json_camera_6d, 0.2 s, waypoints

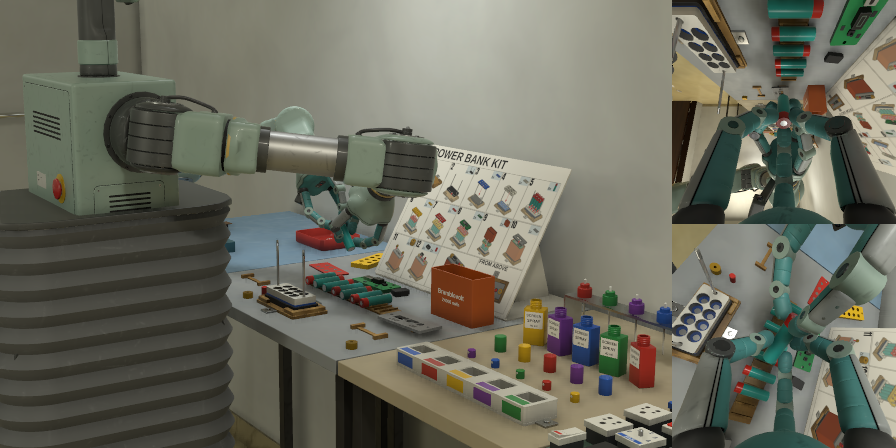R 27 22 2140, -36 57 73, 85 -11 51, 19, tips 0 -22 146, 12 9 144, -13 9 144. L 5 -8 2159, 38 80 -46, 56 19 81, 14, tips 0 15 147, 13 -8 147, -13 -7 147. Base. Camera 577, -1 -98 -20
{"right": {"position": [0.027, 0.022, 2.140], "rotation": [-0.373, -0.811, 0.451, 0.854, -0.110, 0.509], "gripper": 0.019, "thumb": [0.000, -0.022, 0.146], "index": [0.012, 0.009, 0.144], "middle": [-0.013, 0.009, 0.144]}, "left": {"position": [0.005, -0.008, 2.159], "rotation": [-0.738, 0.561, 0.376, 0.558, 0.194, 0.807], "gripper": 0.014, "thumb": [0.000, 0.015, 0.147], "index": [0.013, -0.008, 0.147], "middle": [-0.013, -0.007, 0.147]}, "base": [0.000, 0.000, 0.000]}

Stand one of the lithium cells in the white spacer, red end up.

{"right": {"position": [0.027, 0.022, 2.140], "rotation": [-0.373, -0.811, 0.451, 0.854, -0.109, 0.509], "gripper": 0.021, "thumb": [0.000, -0.023, 0.146], "index": [0.014, 0.010, 0.144], "middle": [-0.014, 0.009, 0.144]}, "left": {"position": [0.005, -0.008, 2.159], "rotation": [-0.737, 0.561, 0.376, 0.558, 0.194, 0.807], "gripper": 0.000, "thumb": [0.000, 0.012, 0.145], "index": [0.007, -0.004, 0.144], "middle": [-0.009, -0.006, 0.145]}, "base": [0.000, 0.000, 0.000]}
